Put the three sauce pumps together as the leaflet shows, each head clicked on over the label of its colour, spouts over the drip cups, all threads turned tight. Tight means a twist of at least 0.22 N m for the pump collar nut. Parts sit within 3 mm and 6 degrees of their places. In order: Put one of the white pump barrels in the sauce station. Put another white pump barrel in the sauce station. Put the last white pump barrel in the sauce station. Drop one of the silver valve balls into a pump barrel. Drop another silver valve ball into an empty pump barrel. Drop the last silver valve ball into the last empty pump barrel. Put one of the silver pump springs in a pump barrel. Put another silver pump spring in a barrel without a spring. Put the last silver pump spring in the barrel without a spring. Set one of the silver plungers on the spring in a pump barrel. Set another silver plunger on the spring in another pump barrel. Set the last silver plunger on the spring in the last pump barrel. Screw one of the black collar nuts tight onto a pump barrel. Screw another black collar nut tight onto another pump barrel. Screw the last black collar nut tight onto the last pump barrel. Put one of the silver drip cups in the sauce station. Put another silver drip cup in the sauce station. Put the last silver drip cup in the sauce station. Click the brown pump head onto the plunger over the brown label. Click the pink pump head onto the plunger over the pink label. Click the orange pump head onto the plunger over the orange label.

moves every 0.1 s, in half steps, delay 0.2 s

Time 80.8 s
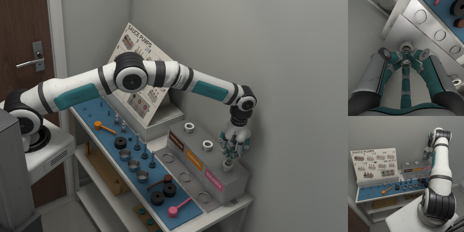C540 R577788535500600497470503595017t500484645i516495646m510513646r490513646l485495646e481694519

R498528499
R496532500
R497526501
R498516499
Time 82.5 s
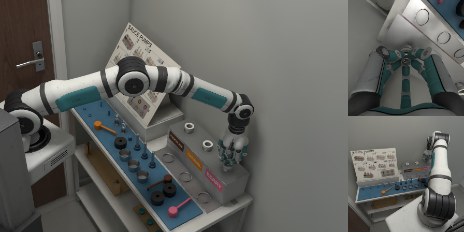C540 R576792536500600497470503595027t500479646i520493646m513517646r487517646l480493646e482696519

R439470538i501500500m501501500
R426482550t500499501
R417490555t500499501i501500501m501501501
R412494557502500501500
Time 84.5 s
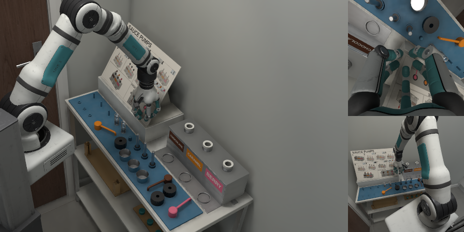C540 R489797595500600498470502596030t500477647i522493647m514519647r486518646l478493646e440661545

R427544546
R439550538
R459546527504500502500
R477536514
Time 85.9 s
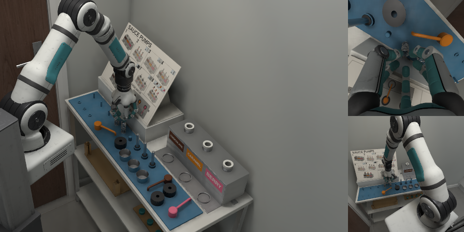C540 R470813608500600500470500596030t500477647i522493647m514519647r486518646l478493646e437668558

R501498498
hold
R501508498
R502524496
R502532496
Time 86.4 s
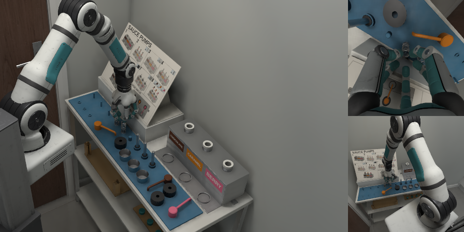C540 R470814608500600500470500596030t500477647i522493647m514519647r486518646l478493646e437668558

R501528498
R501524498t500504500i496501500m497497500r502498501l503501501
R501522498t500505500i495502500m496495500r503497501l504501501
R501516498t500505500i494502500l504501500
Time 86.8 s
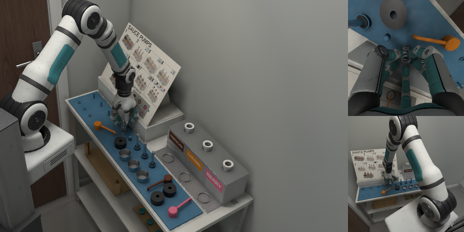C540 R470820608500600500470500596029t500478647i522493647m514518647r487518646l478493646e439673561

Rt500505500i494502500m497495500r504495500l506502500
Rt500504498i494502497m497495497r504495497l506502497
Rt500508496i489503494m493490494r507490494l512504494
Rt500511493i485505490m490487489r509487490l515505490
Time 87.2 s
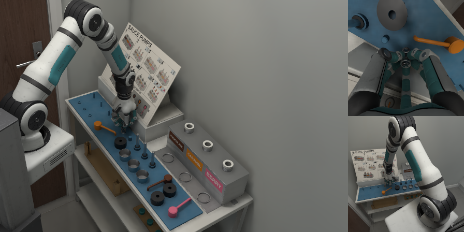C540 R470823608500600500470500596019t500483647i516495647m510514648r490515648l483494647e440674562

R501488498m490487491r509487491l515505491
R501468498
R507450492m490488491r509487491l515505491
R520442482i485504491m490487491l516505491
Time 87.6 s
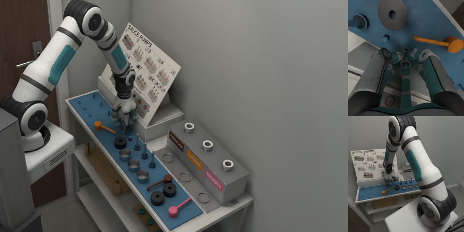C540 R470820608500600500470500596017t500484646i515495646m510513646r490514646l484495646e439672561

R538444470t500511494
R558444459m489487490r509486490l516505490
R570446451
R574452446
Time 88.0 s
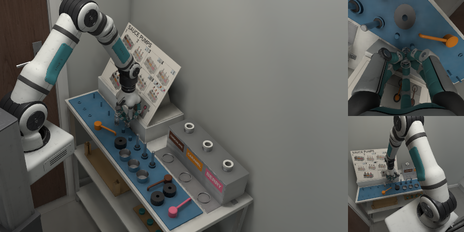C540 R478808602500600500471500596017t500484646i515495646m510513646r490514646l484495646e439665552

R576456446
R576456446
R576460445
R578462445
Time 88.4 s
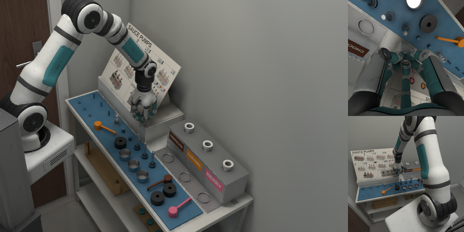C540 R497796589499600501470499596017t500484646i515495646m509513646r490513646l484495646e443661543

R580464446
R582466447
R582468447
R583468449
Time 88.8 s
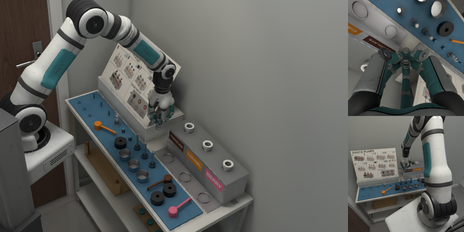C540 R515789578499600501470499596017t500484646i515495646m509513646r490513646l484495646e449661536

R583470449
R584474452
R588478454
R589482456
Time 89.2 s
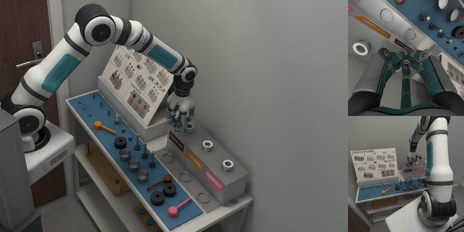C540 R532783568499600500470499596017t500484646i515495646m509513646r490513646l484495646e456664531

R586488464
R582496473
R569506485
R549512496
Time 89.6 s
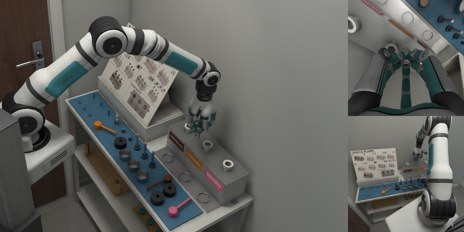C540 R553781560499600500470499596017t500484646i515495646m509513646r490513646l484495646e466673528

R529510503
hold
hold
hold
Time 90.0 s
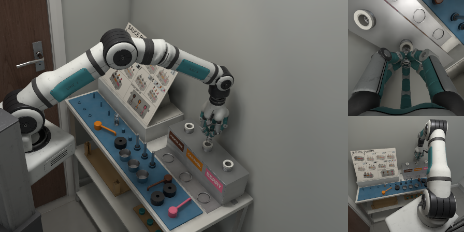C540 R559784560499600500470500596017t500484646i515495646m509513646r490513646l484495646e471680529

R498498499
R498500499r510487491l517505490
R496508498
R496516498
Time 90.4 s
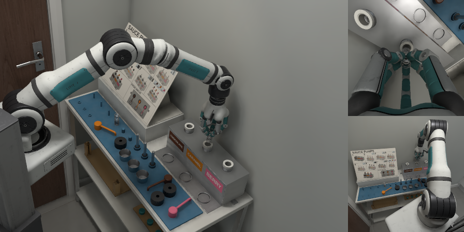C540 R559784560500600500470500596017t500484646i515495646m509513646r490513646l484495646e471680529

R496520498
R498520499
R498522499
R498524499
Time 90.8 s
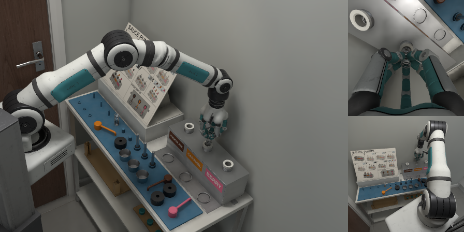C540 R559789560500600500470500596017t500484646i515495646m509513646r491514646l484495646e472682529

R498530499
R498534499
R498526499
R498516499
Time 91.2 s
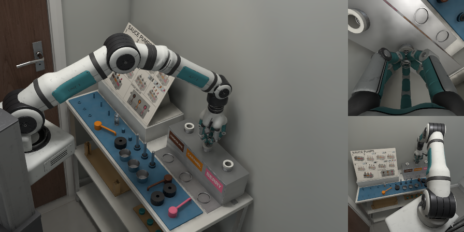C540 R559796560499600500470500596017t500484646i515495646m509513646r491514646l484495646e474685530

R496508498
hold
hold
R497498501t500509495i488504493m492490493r507490493l513504492
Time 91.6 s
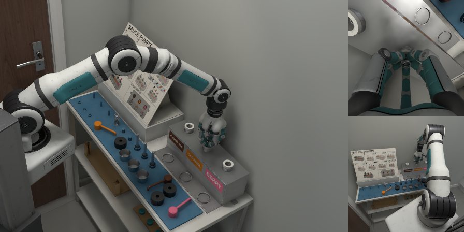C540 R559798560500600500470500596017t500484646i515495646m510513646r490514646l484495646e474686530

Rt500503499i496501498m497496498r502497498l505501498
Rt500499500i501500500m500501500r500501500l499500500
hold
R498498499t500499500m500501500r500501500l499500500
R498494499t500499500i501500500m500501500
R498476499t500497500i503499500m502502500r498502500l497499500
R496456500t500499499i501499499m501501499r499501499l499499499
R478452506t500498500i503499500m502502500r498502500l497499500
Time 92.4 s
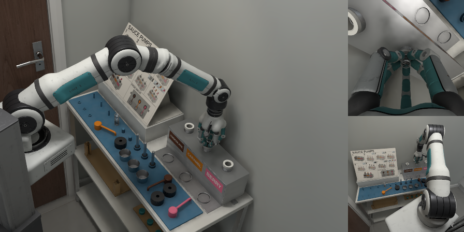C540 R559797560500600500470500596021t500481646i517495646m511515647r489516646l482494646e474685530

R456460517t500498500i503499500m502503500
R436470530
R420482539r499501500
R409490543t500499500
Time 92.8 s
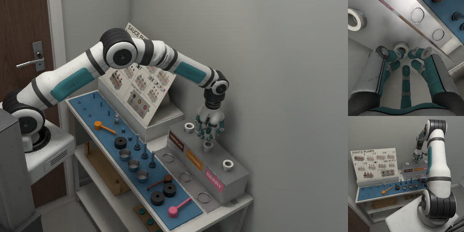C540 R553788563500600500471500596026t500479646i520493646m513517646r488517646l479493646e467676531

R404494545r499501500
R403498547
R404502545
R404506545
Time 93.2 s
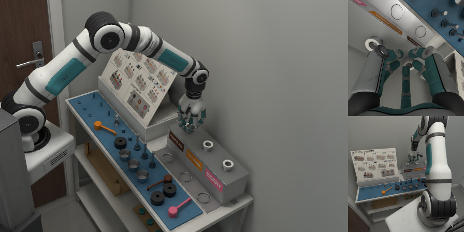C540 R530786575500600500471500596029t500478646i521493646m513518646r487518646l479493646e456666534

R406508546
R407510549
R407512549
R408514547
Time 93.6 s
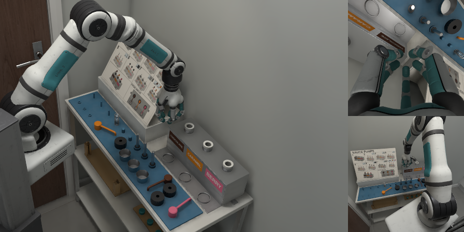C540 R509788585500600500470500596029t500478646i521493646m513518646r487519646l479493646e447660538

R408516547
R409518549
R411520550
R414524552
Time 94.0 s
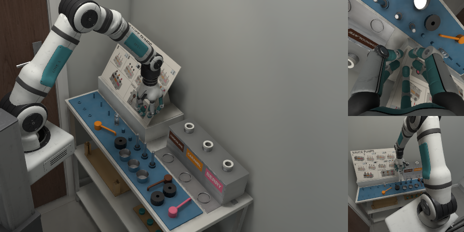C540 R492792595500600500471500596029t500478646i521493646m513518646r487519646l479493646e439658543

R416530552
R420536554
R426540554
R443546550
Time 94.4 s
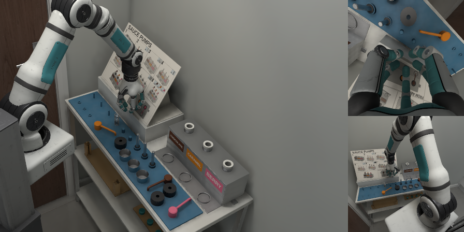C540 R470799609500600500470500596029t500478646i521493646m513518646r487519646l479493646e433661552

R460550544
R482546534
R500536522
R503520508
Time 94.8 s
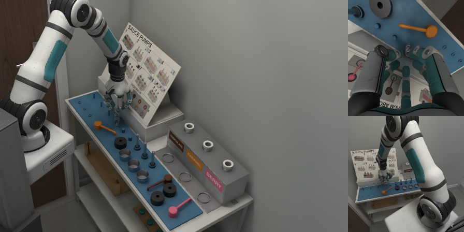C540 R461809618500600500470500596029t500478646i521493646m513518646r487519646l479493646e431668562

hold
hold
hold
R503516499
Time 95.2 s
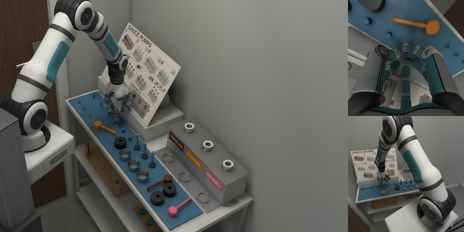C540 R461813620500600500470500596029t500478646i521493646m513518646r487519646l479493646e432670564

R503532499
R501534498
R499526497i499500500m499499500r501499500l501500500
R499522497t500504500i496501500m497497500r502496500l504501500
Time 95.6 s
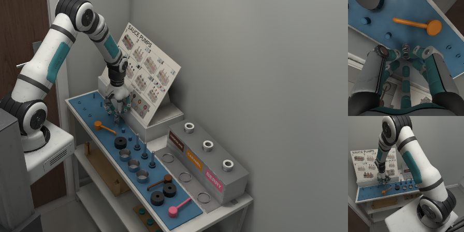C540 R462818620500600500470500596029t500478646i521493646m513518646r487519646l479493646e433674566

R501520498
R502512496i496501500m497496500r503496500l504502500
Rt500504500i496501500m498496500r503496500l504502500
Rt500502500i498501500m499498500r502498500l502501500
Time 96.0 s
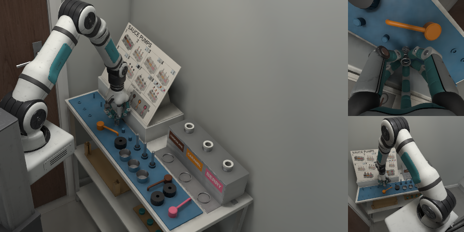C540 R462823620500600500470500596022t500481646i518494646m511516646r488515646l482494646e434677568

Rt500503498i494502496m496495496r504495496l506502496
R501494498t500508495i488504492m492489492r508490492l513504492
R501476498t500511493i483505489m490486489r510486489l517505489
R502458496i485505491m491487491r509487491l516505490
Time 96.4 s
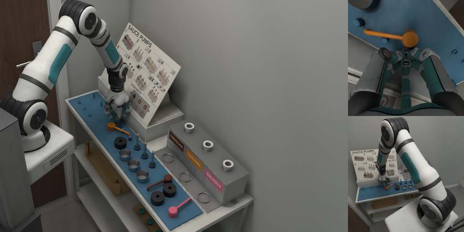C540 R462823620500600500470500596019t500482646i517494646m510514646r490514646l484495646e434677568

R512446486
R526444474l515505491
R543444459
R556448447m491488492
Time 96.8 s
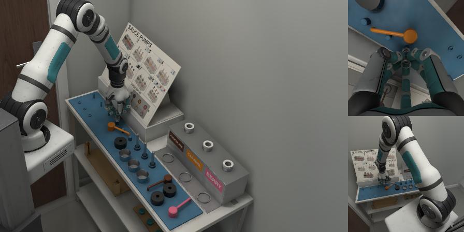C540 R464812618500600500470500596017t500483645i516495645m510513645r490513645l485495645e433669562

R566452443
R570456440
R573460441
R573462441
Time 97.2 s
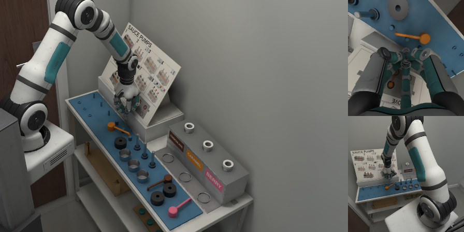C540 R476803608500600501470499596017t500483645i516495645m510513645r490513645l485495645e437663551

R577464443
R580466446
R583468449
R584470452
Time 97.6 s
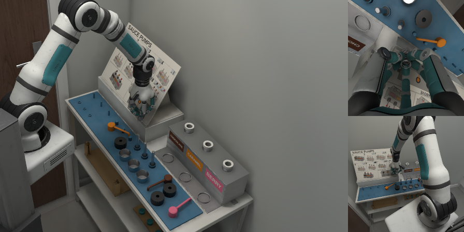C540 R495794594499600501470499596017t500483645i516495645m510513645r490513645l485495645e442660543

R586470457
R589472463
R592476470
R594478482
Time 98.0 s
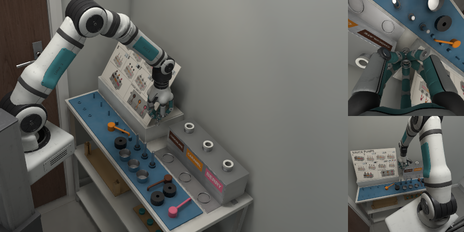C540 R512788585499600500470499596017t500483645i516495645m510513645r490513645l485495645e449662538

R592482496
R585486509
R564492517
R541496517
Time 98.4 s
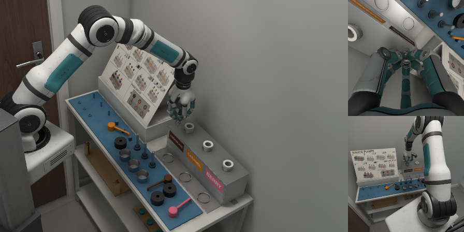C540 R535784583499600500470500596017t500483645i516495645m510513645r490513645l485495645e459671538

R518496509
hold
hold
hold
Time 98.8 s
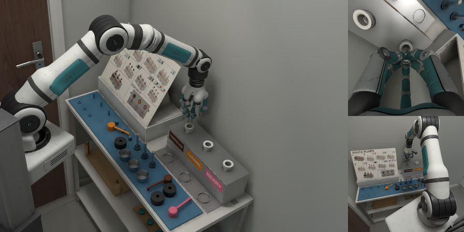C540 R541784586499600500470500596017t500483645i516495645m510513645r490513645l485495645e462675540

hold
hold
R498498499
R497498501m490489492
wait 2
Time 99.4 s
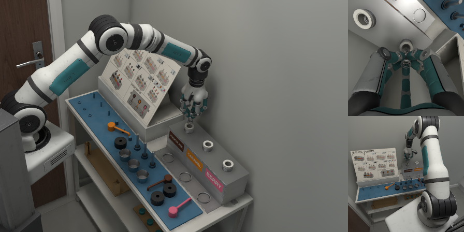C540 R541783586500600500470500596017t500483645i516495645m510513645r490513645l485495645e462675540

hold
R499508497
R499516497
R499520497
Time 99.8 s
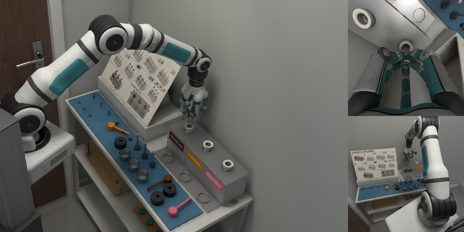C540 R541785586500600500470500596017t500483645i516495645m509514645r490513645l485495645e462675540

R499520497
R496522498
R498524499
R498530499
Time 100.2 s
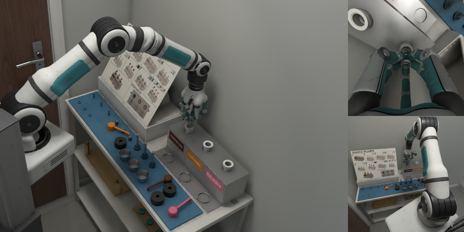C540 R541789586500600500470500596017t500483645i516495645m509514645r490513645l485495645e464677541

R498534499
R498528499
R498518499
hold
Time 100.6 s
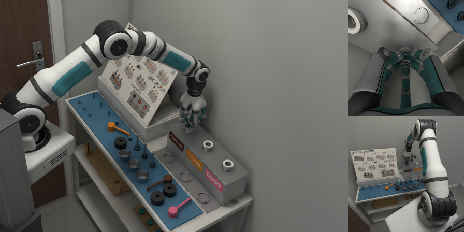C540 R541796586500600500470500596017t500483645i516495645m509514645r490513645l485495645e465681542

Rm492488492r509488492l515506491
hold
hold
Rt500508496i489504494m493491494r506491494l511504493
